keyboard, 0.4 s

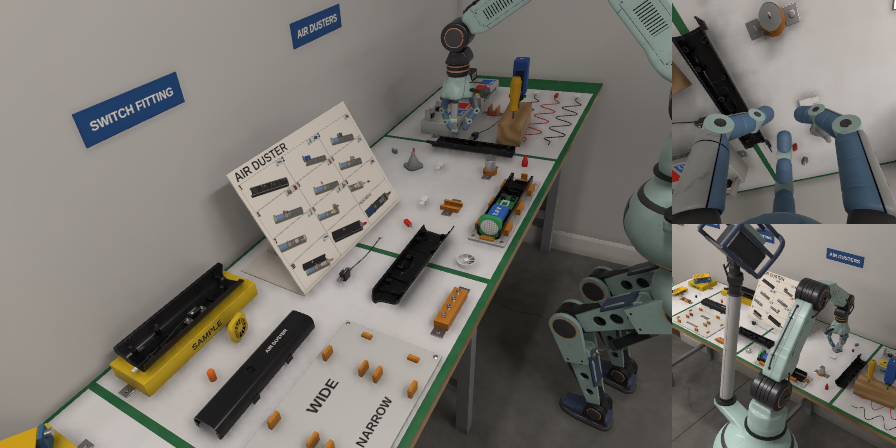R 277 578 1302, 1 100 -2, -99 0 -15, 26, tips 0 -21 147, 18 11 146, -18 11 147. Base. Camera 1498, -7 55 83, 99 12 0

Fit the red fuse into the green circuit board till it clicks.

> a57 f3 w50 i1 e10
